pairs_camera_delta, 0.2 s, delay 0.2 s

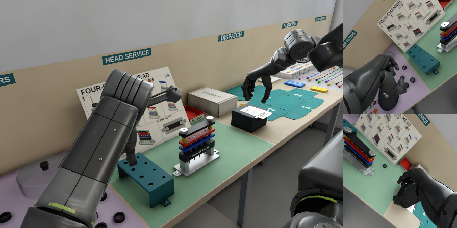R 303 -56 883, 4 91 42, -78 -24 58, 40, tips 15 19 124, 22 74 125, 4 74 125, -13 75 122, -28 77 109. L -106 105 577, 4 90 43, 51 35 -78, 16, tips 17 -25 106, 17 -69 107, 6 -43 74, -10 -41 66, -22 -39 60. Base. Camera 1390, -4 -90 -43

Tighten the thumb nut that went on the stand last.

done
